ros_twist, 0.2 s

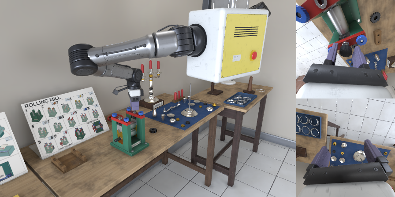R 327 -422 320, -31 -21 -93, -57 82 0, 94. L 327 286 220, 0 0 -100, 94 -35 0, 42. Base. Camera -598 795 625, 80 -51 -32, -55 -84 -2

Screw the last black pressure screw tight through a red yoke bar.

right_twist: {linear: {x: 0.000, y: 0.000, z: 0.000}, angular: {x: 0.00, y: 0.00, z: 0.00}}
right_gripper: {position: 0.094}
left_twist: {linear: {x: -0.002, y: -0.006, z: 0.110}, angular: {x: 0.08, y: -0.02, z: 0.04}}
left_gripper: {position: 0.042}
cmd_vel: {linear: {x: 0.000, y: 0.000}, angular: {z: 0.00}}
